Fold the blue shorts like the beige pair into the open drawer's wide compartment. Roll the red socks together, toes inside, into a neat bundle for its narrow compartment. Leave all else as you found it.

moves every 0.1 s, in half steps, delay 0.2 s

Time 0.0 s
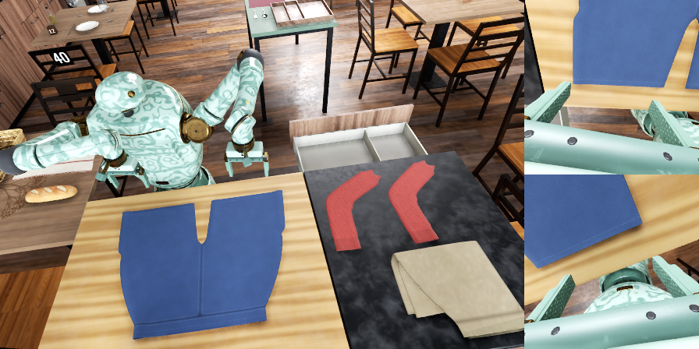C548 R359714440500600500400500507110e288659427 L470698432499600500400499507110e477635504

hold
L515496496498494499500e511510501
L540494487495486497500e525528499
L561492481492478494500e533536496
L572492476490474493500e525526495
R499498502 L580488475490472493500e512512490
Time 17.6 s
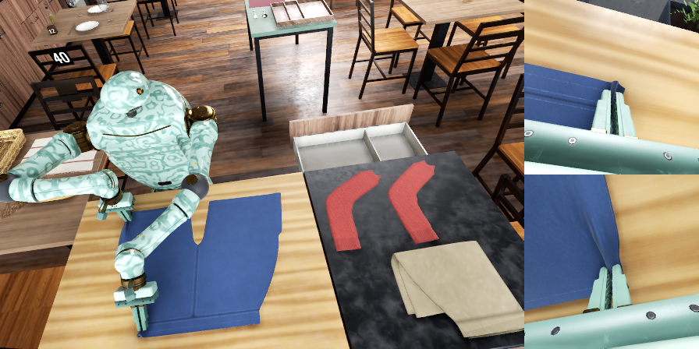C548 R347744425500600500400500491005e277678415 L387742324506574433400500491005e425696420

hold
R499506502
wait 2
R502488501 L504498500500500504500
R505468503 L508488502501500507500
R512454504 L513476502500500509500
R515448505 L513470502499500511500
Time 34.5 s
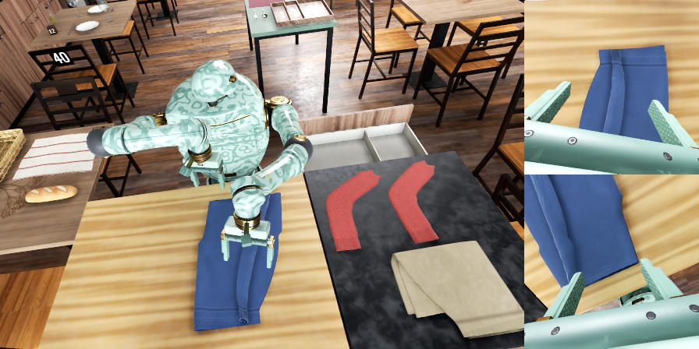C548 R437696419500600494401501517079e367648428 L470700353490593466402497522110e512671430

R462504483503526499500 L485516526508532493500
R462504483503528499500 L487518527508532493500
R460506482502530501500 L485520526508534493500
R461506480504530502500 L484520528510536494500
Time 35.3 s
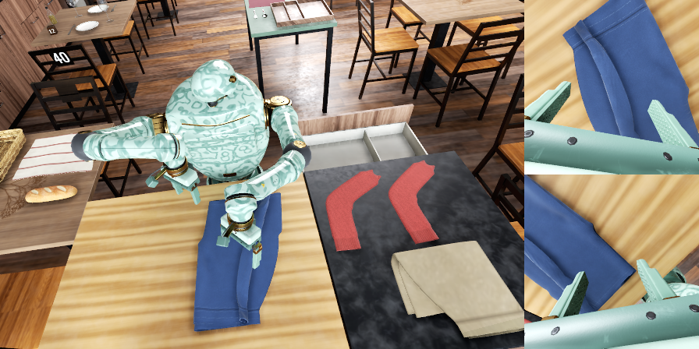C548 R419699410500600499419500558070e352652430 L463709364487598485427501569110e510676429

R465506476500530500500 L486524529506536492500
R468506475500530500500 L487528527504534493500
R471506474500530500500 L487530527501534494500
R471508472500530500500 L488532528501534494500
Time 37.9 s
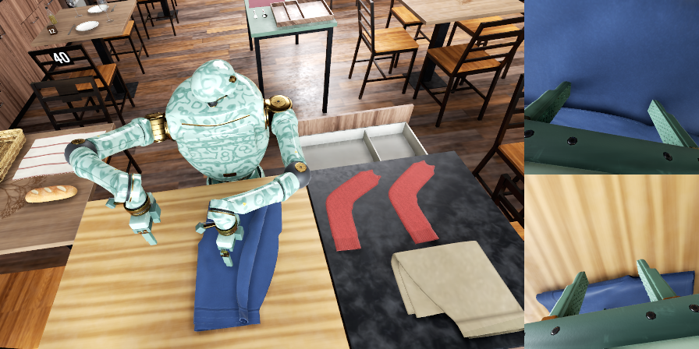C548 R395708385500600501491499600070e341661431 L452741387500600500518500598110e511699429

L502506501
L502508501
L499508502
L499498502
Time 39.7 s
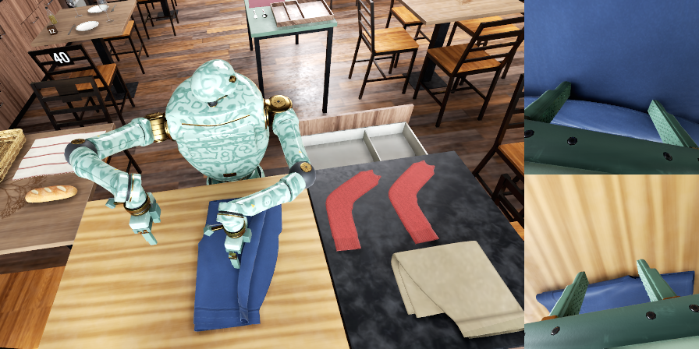C548 R395708385500600501491499600070e341661431 L459743385500600500519500598110e515700430

L524498496
L524498496
L523498498
L523498498
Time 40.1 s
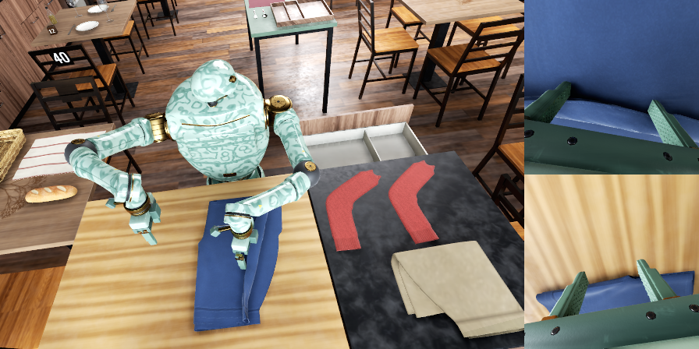C548 R395708385500600501491499600070e341661431 L464743384500600500519500598110e519700431

L524498496
L524500496
L524500496
L521498497
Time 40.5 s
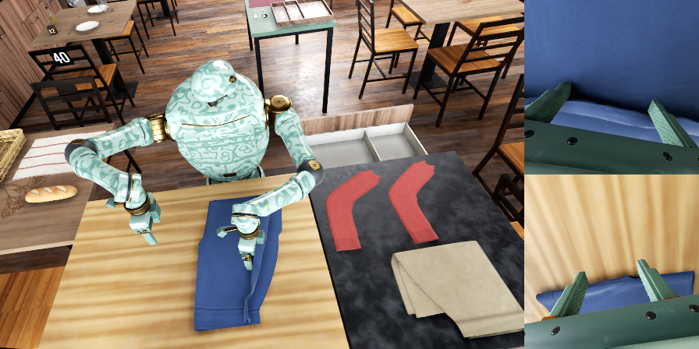C548 R395708385500600501491499600070e341661431 L470743383500600500519500598110e522700432

L513498500
hold
hold
hold
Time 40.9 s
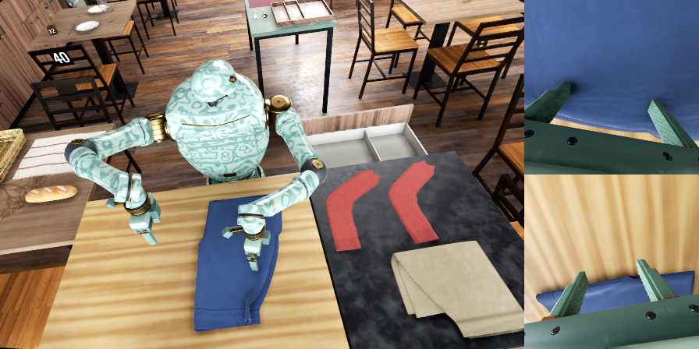C548 R395708385500600501491499600070e341661431 L473743383500600500519500598110e525700433

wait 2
R523508503500500500510 L502492501500498500492
R547520504 L504484502500494500500
R561528504 L505482503498492499500
R565534504 L504484504499492497492
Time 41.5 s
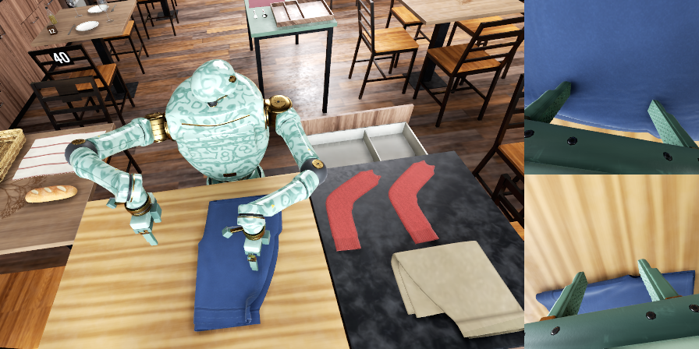C548 R397708385501600501491499600080e342661430 L473742383500600500518500598110e525700433

R564540505 L507486508500492500500
R563546505 L509488509500492500492
R561550504498498499500 L511492510500488500500
R555554503 L512496513500486500494
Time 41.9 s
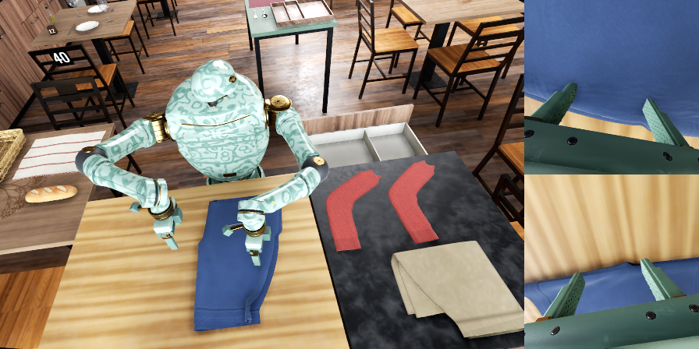C548 R411716386500600501491499600080e352665424 L475739384500600500512500599094e527697433

R548558502 L513498518500484500500
R542558501 L515500523500482500500
R535554502 L514502525500482500500
R525548504 L513504522500484500500
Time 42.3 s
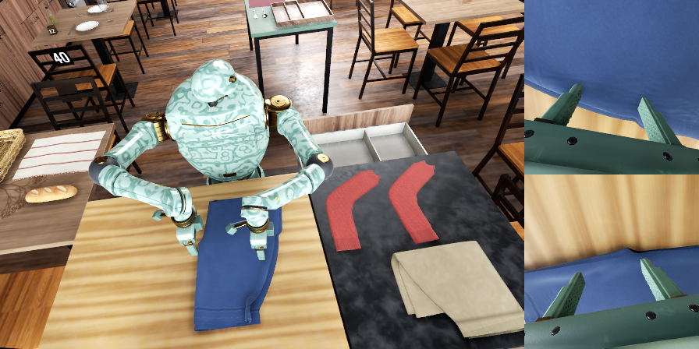C548 R422727386500600500491500600080e361672420 L477738386500600500503500600080e530696434

R513528502 L507502513
L502500505
R499498502
hold
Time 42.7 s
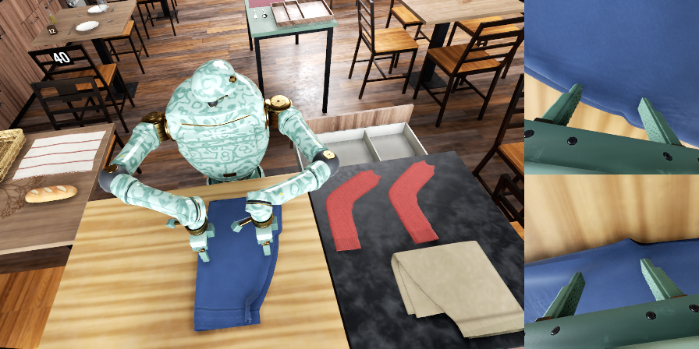C548 R429739386500600500491500600080e365678418 L480739390500600500491500600080e535695437

hold
hold
R500498500
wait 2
L499500502
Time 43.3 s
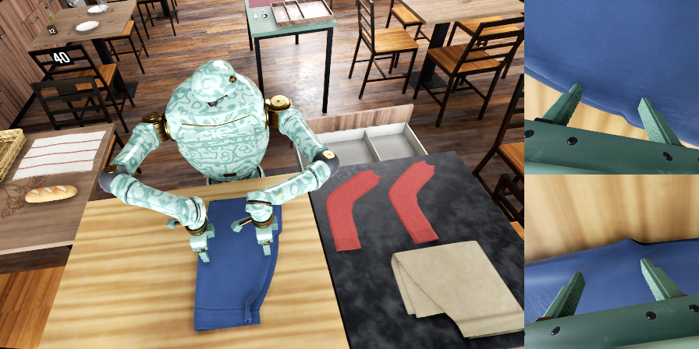C548 R429739386500600500491500600080e365678418 L480739391500600500491500600080e535695437

R499502502 L497504501
R499508502 L497508501
R499510502 L498508499
R500510500499500502500 L498508499
R499510502 L499510502
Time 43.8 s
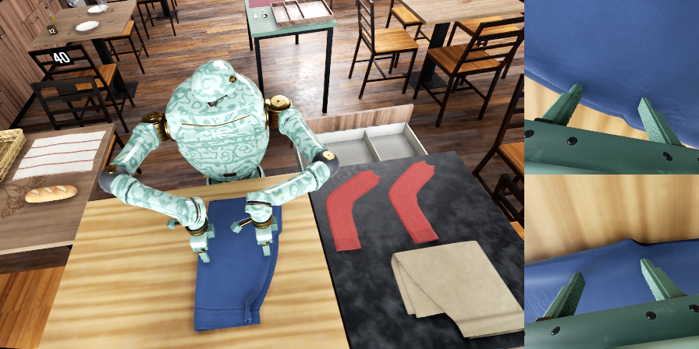C548 R429740386500600500491500600080e365678418 L480740391501600500491500600080e535696437

R499510502 L498510504
R499510502 L497510501
R499510502 L497510501
R499508502 L497508501
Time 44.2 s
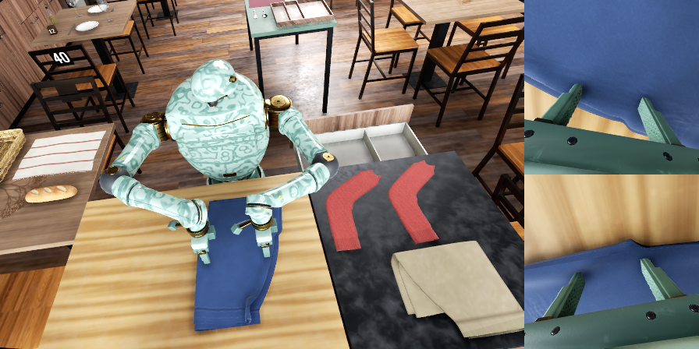C548 R429742386500600500490500600080e365679417 L480742391500600500491500600080e535697437

R499498502 L499498502
R500496500
hold
hold
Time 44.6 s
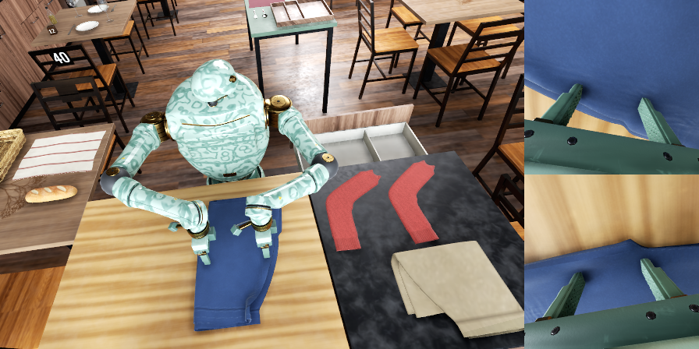C548 R429744386500600500491500600080e365680417 L479743391501600500491500600080e534698437

hold
L500500500
hold
R500500500 L499502502
R500504500
R499506502 L500504500
R499506502
